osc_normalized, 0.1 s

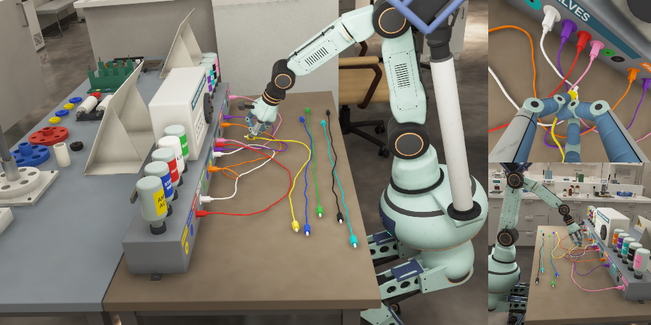R 453 -173 81, 42 -29 -86, -28 -94 18, 6, tips 0 -6 145, -11 -6 127, -6 12 148. Base. Camera 560 1313 767, -4 -88 -47, -99 9 -9

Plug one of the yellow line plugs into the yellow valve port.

[0.074, 0.128, -0.005, 0.013, -0.007, 0.090, 1.00, 0.000, 0.000, 0.000, 0.000, 0.000, 0.000, 0.000, 0.000, 0.000, 0.000, 0.000, 0.000]
